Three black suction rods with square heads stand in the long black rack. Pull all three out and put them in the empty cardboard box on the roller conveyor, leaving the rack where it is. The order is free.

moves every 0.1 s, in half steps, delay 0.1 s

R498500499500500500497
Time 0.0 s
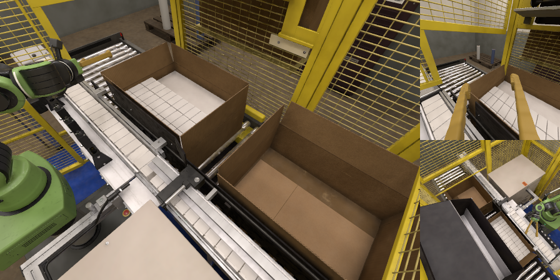C553 R393608429509531595596471500096e273527307

R494498488496498499500
R486498472490494500492
R479494456482492501500
R474494442476488502491
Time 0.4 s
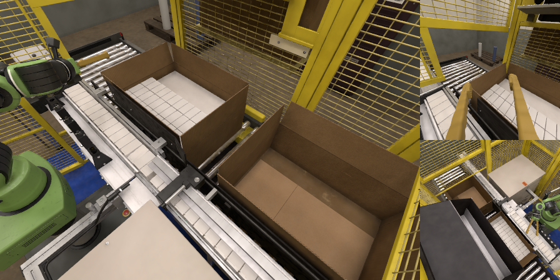C553 R391607426506537593596471505087e270529306

R467492432474484500500
R465492425472482501490
R460492421473478502500
R460494421478472503495
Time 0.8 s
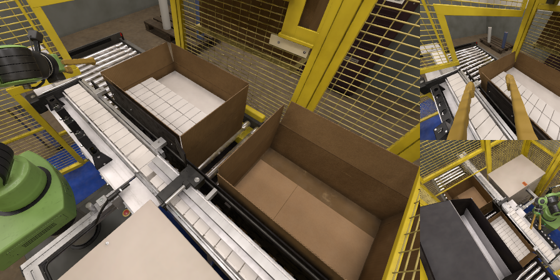C553 R384605411495555584594475522073e257535307

R460498421481470505500
R457502421482468507500
R456508429482466507500
R458516437484466508500
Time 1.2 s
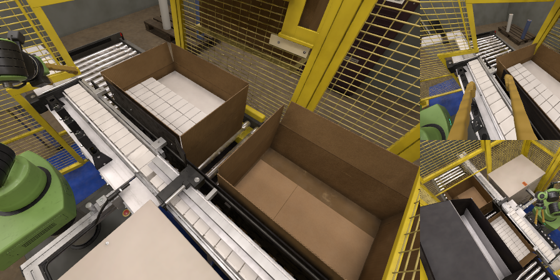C553 R374605394476565572587483545071e252536315

R456526449485466509500
R454536462487466510500
R457546477487468510500
R457558490490472510500
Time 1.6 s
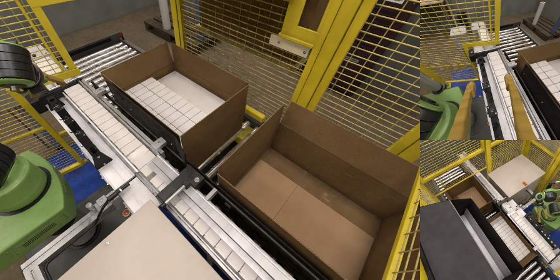C553 R365611385455569557575494566071e257533317

R463558502492480507500
R473552509495490504500
R480540510
R487530507
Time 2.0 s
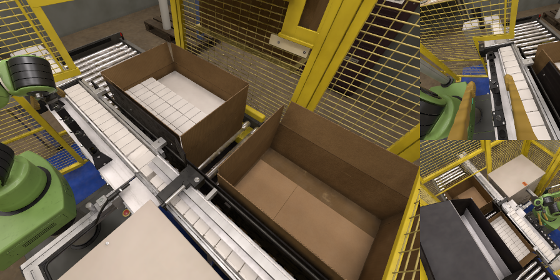C553 R358623386446570547566500575071e266529313

R490516503
hold
R498500499
hold
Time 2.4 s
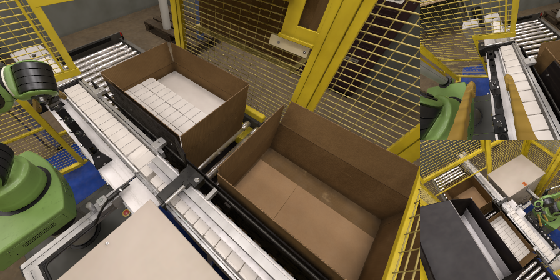C553 R356626387446570547566500575071e267529312

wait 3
R498500496
R498502493
hold
hold
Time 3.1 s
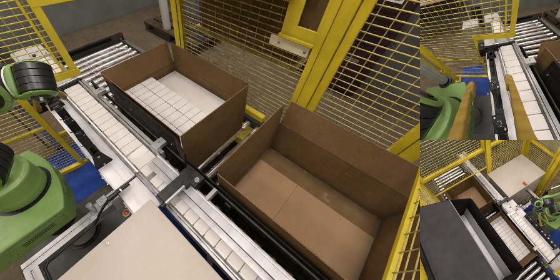C553 R356627387446570547566500575071e267529312

R498502499500500500493
R499516504
R498534509503498500487
R497542510
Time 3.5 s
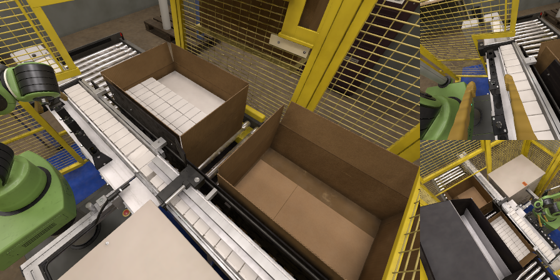C553 R356629388446569548566500575067e268528312

R494542508500498500491
R494540505
R495532504
R493524502
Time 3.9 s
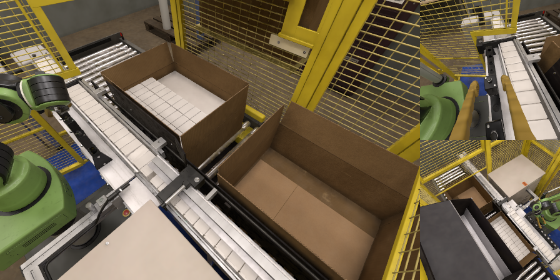C553 R355638390445569547565500576055e277525314

R494518501
hold
R498502499500500500497
R500500497500500500460
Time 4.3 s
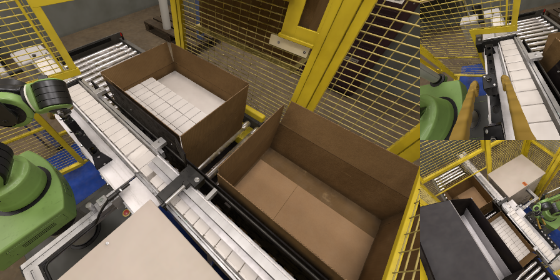C553 R355641391445569547565500576055e280524315

R500500497500500500460
R498500496500500500460
R498500496500500500460
R498500499501500498464
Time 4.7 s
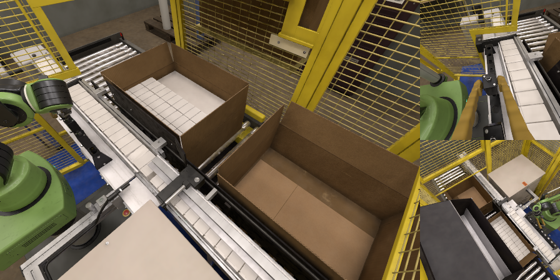C553 R355641391445569547565500576031e281524315

R498500499
R500500497500500500500
hold
hold
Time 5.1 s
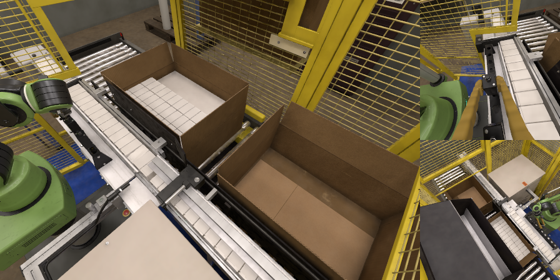C553 R355641391445569547565500576029e280524315

hold
R497490498
R497478498
R498466496
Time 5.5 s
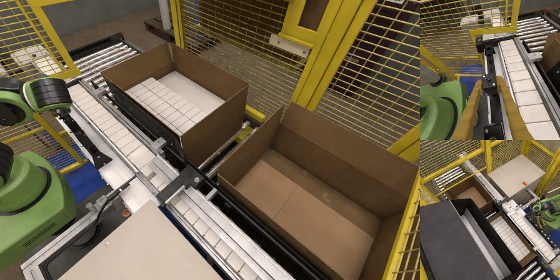C553 R355640391445569547565500576029e279524314

R500458497
R500460497
R500468497
R498482499
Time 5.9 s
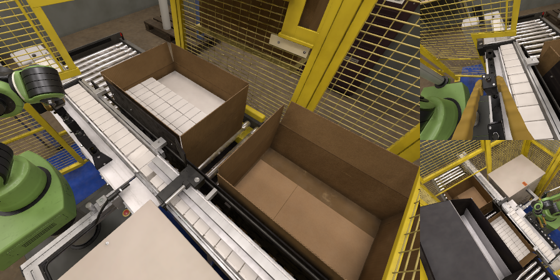C553 R355632391446569547565500576029e272527311

hold
R500500497
hold
R498496496
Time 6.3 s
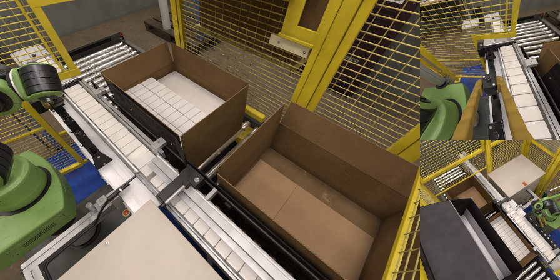C553 R355630391445569547565500576029e271528311

R498476496
R500456500501502498500
R512440517505506494500
R526434535509510489500
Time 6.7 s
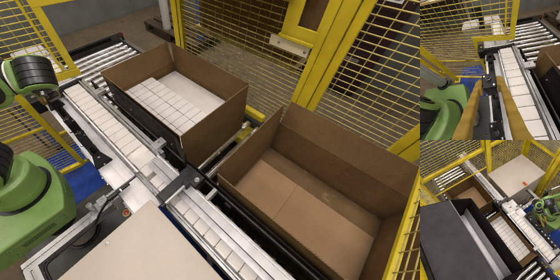C553 R355623392447570548566499575029e267529309

R540442553512514484500
R551454565517520478500
R558462570515522474500
R559466568514522473500
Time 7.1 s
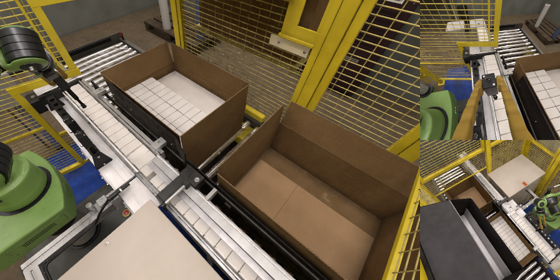C553 R365611405463572559572483567029e264532304

R563468566510522470500
R564470564509524469500
R566472561506522469500
R569472558502522468500
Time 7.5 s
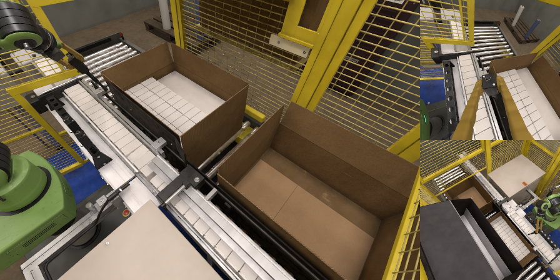C553 R379605420489574566576463554029e267532298

R570476556499522469500
R573476553497520468500
R579478551493520470500
R581482545490520470500
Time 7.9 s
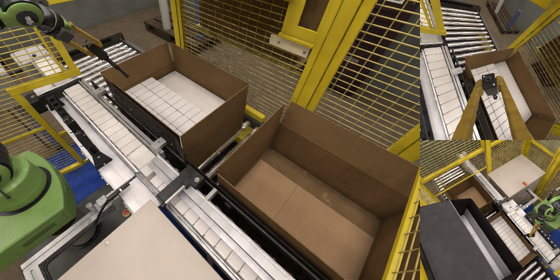C553 R396599432516576563573448544029e276529295

R586484539488520470500
R591486532485518471500
R596492523482518474500
R603496511481518475500
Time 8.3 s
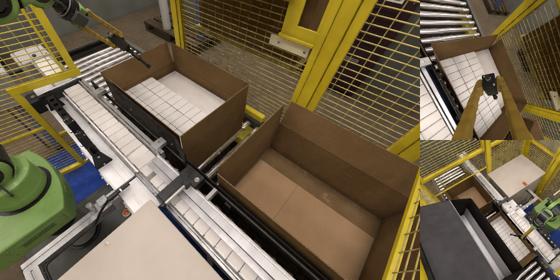C553 R416596440539576551567438541029e289524301

R605500498480516477500
R605504485479514479500
R606508473479512481500
R604512464479512484500
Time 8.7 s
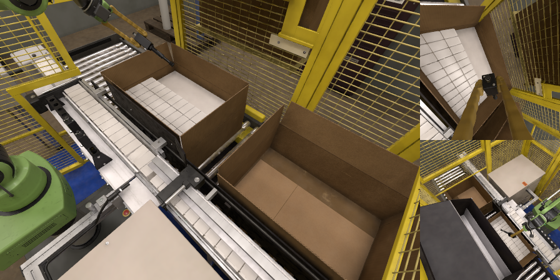C553 R439596439556576534561435545029e301520313

R600518456480510487500
R596520450481508488500
R594520444483508489500
R589522440483506492500
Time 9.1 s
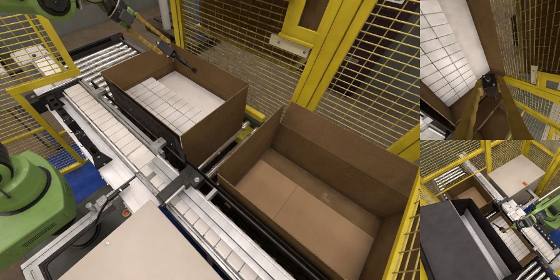C553 R461600430564574520559436550029e310518324

R586522437483506492500
R586524435486504492500
R582526432488504493500
R582528429486504495500
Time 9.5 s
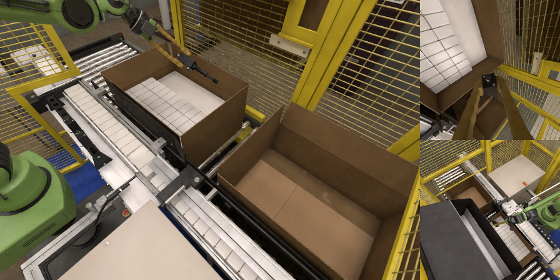C553 R480604417568573510557439555029e319518331

R580528428488502496500
R577526426490502497500
R576528425490502497500
R576528427491502498500
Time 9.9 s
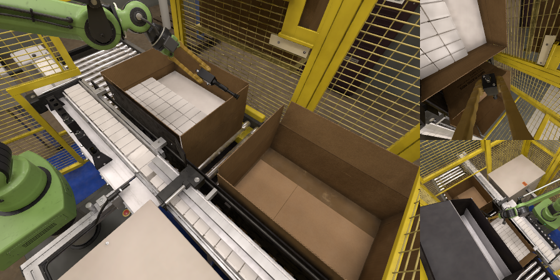C553 R498610401569572504556442559029e328519335

R575528426493502500500
R572528426493502500500
R572530426493500500500
R572530426494500501500
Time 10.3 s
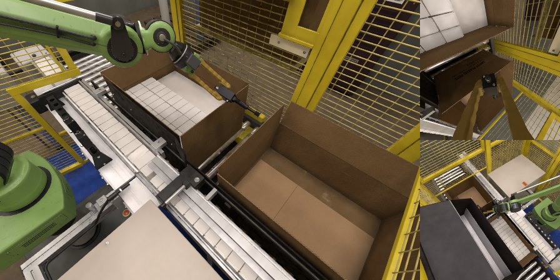C553 R515617386569572500557446562029e340521338

R570530425496500502500
R569532424495500504500
R566534424495502506500
R565536426494502508500
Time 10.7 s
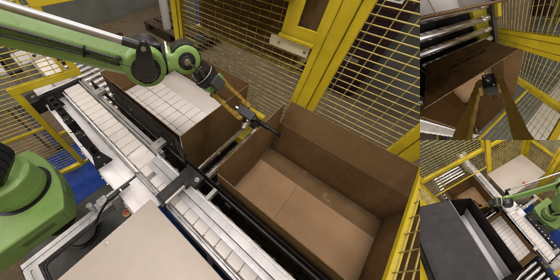C553 R530624369567574498558449564029e354524338

R566538424493500510500
R565542426491500511500
R562542429491502511500
R563546428490502513500
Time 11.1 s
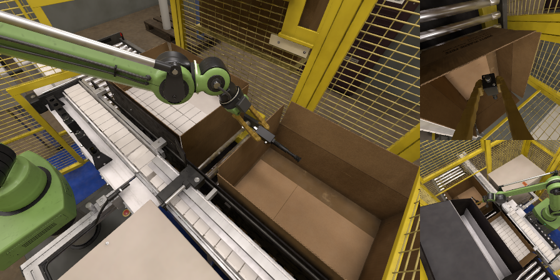C553 R545633353561579493562458566029e370531337

R560550428489502517500
R558552431488502519500
R558556434490502520500
R554560436490502520500
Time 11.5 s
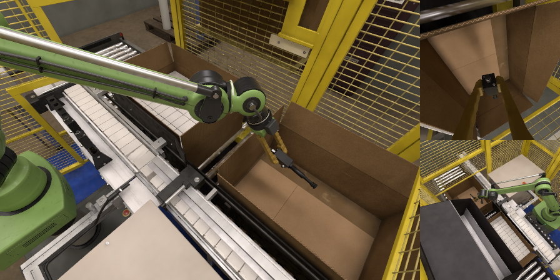C553 R559644338549586486568472568029e388542334

R554564436491500521500
R552568442494500521500
R549572447497500520500
R542576452498498519500
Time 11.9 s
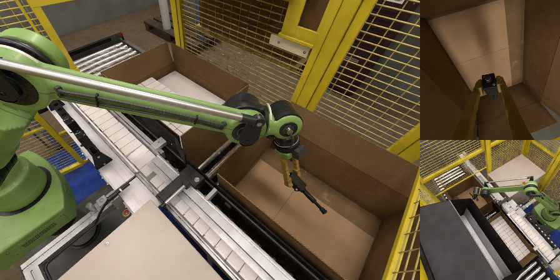C553 R571660324533592482572487568029e408559331

R539580456499498517500
R535584461499498514500
R527584468501498511500
R522586474501500508500
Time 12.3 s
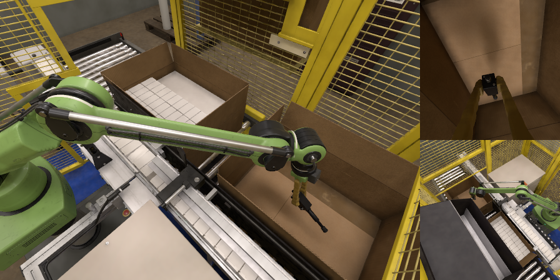C553 R580678315521596482572497570029e424582327

R516580479502500507500
R511576486
R505566491500500503500
R502560497
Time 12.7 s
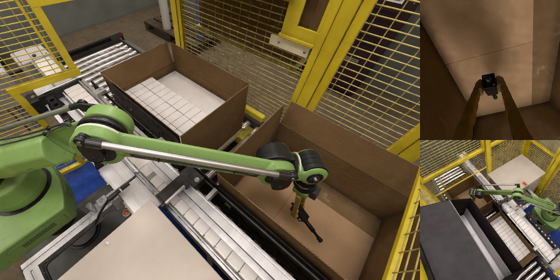C553 R583696311517597484572499570029e432599325

R499550502
R494536505
R492526507
R494524505502500501519
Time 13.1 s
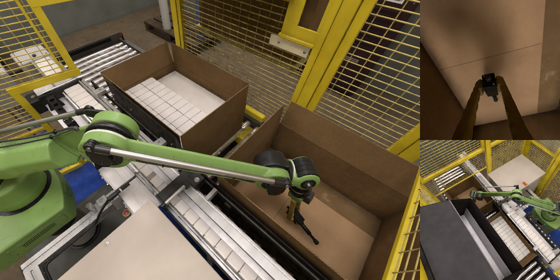C553 R582706312516597483572500570029e434604325

R495514504
hold
hold
R500500497
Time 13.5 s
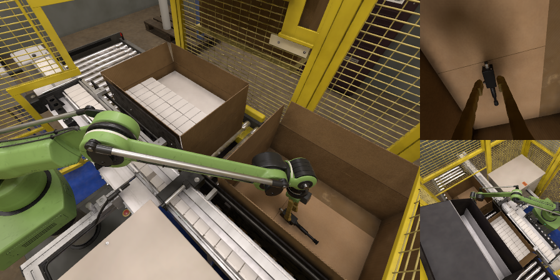C553 R582708313516597483572500569038e434605326

hold
hold
hold
hold
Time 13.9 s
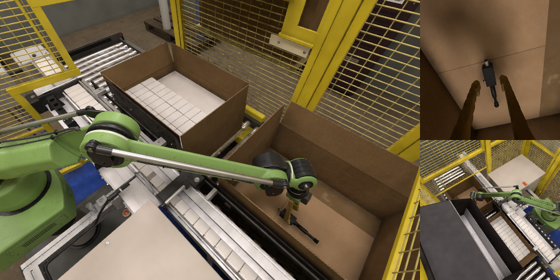C553 R582708313516597484572500570048e434605325

hold
hold
hold
R497478500500498500500
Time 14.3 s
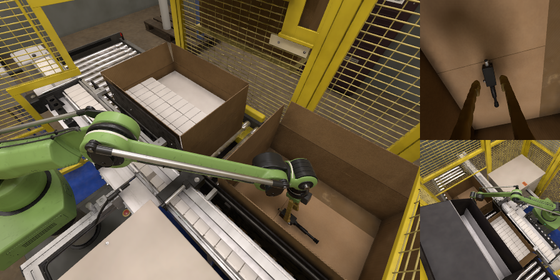C553 R582708313516597484572500570048e434605325

R496452502
R495428504498496499500
R492414504495494496500
R484402508494490495500
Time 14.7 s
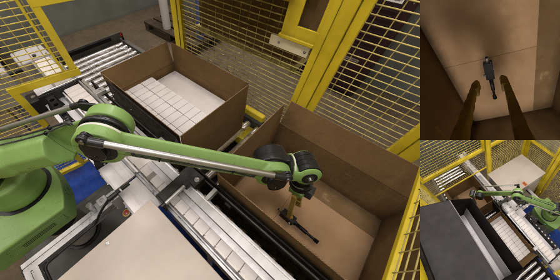C553 R581696313516597483570501571048e432599326

R479400511489484494500
R473400515485480493500
R469402521483476492500
R463410525482474491500
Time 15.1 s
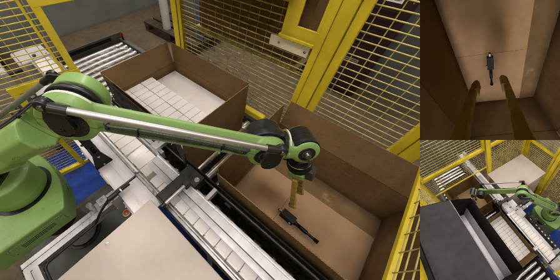C553 R576674317524594477560505580048e423580329

R460418525482472491500
R458424525480472493500
R456430527479472491503
R455438529478472493500
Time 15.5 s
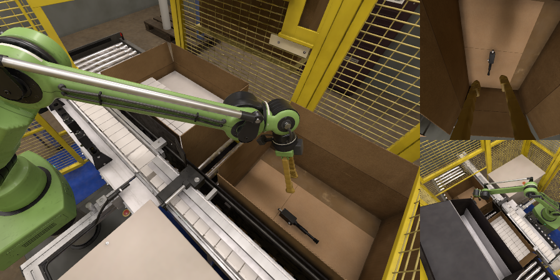C553 R567656323535588470542514590048e409560333

R451442531479472494504
R450448532479472494500
R447448533478474496500
R445450536478472499500
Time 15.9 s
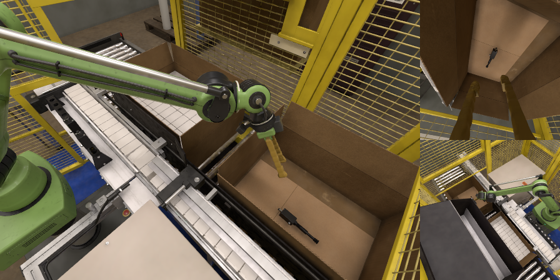C553 R557643330547581465523527593052e393545336

R441454538478472499505
R435458541477472500500
R432460546479472501504
R425462548479474504500
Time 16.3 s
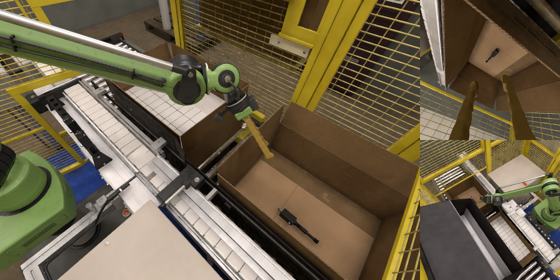C553 R543633340556574463503543590058e377535339

R420464552481472505503
R419468553481472508500
R419470553481474508500
R416472559483474509500
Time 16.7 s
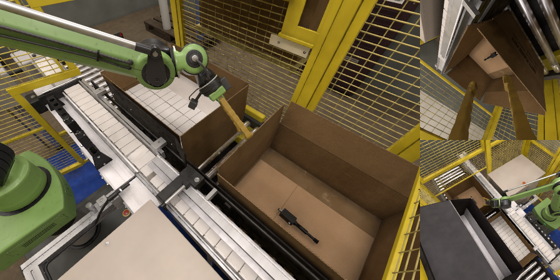C553 R526625352560571464482556581063e360527340

R415472558483474509504
R416474557483476509500
R418474558484476511500
R416472559484476511500
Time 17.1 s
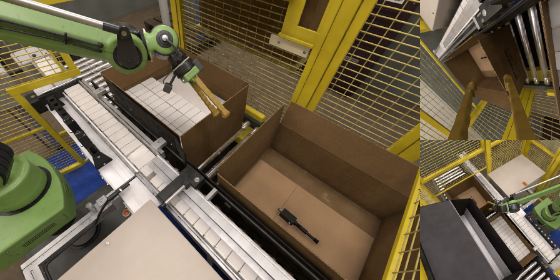C553 R507619366562570466463565567067e344522339

R416472559484476511500
R416472557484476511500
R416472554484476511503
R414474553481476511500
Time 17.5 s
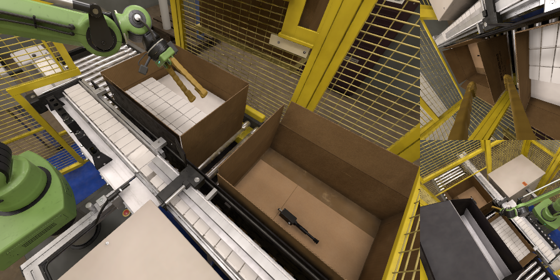C553 R489612379563571468447569550067e329519335

R411474550481476511500
R407476545480476513500
R407476539479476511500
R409480533479476511500
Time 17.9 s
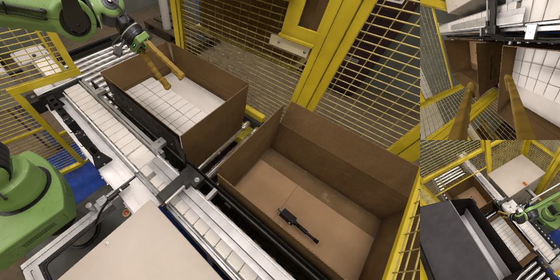C553 R469606390563571469434570527070e317518329

R408484525477476513500
R408488515475476513500
R410492509475476513500
R411496497476478515500
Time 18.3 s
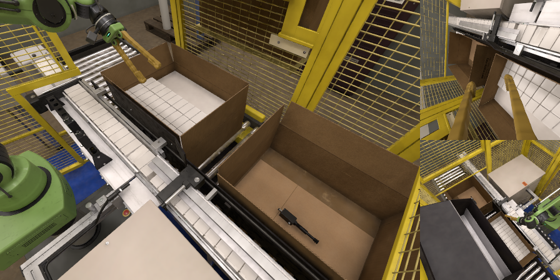C553 R449603395562571467425566501070e308518321

R415502490476480515500
R416504481473480515500
R417508474473482515500
R417512467474482518500
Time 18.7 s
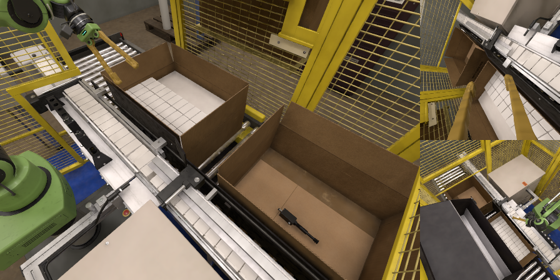C553 R430603393561571464421556476070e301520311

R418514462474482518500
R420516456474484518500
R423518453474484518500
R423522449473484519500
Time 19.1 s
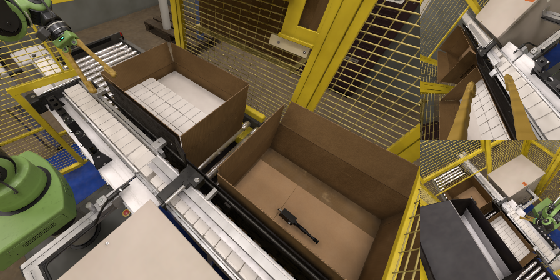C553 R412606385558570458420539455070e295523299

R423524446473486519500
R425526443474486520500
R428530437476486522500
R435534437477488520500
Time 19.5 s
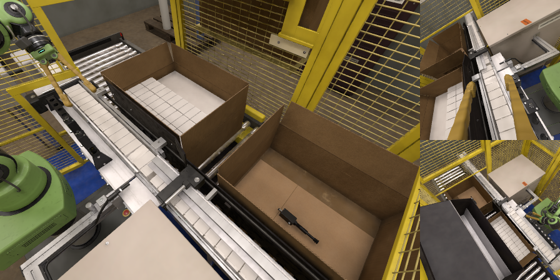C553 R396612373554569451423517439070e292528286

R445536443478492519500
R473540454486496515500
R496542466494498508500
R504534478
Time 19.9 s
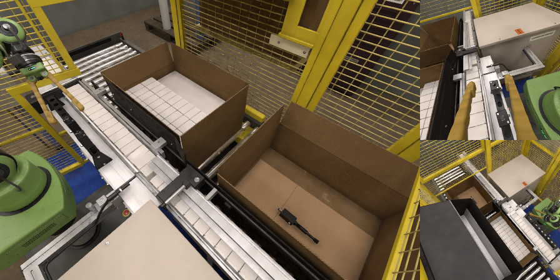C553 R387621362549568446426500433070e289532278

R505524486
R502512494
hold
R497500498
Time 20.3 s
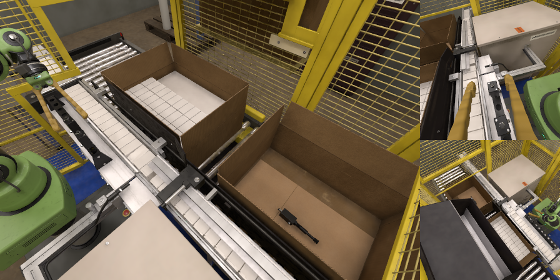C553 R388625360549568446426500433070e288531280

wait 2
R499518494500500500494
R500538493500500500488
R502546491
R503546490501500498490
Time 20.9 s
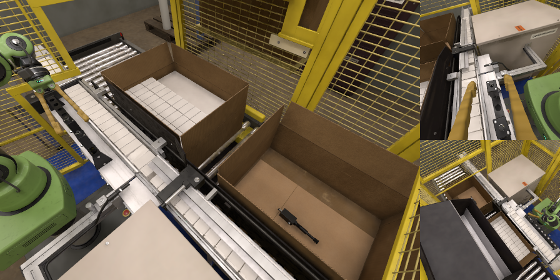C553 R389629359549568446426499433064e289530282

R503542490
R503534492
R502526494
R501518496
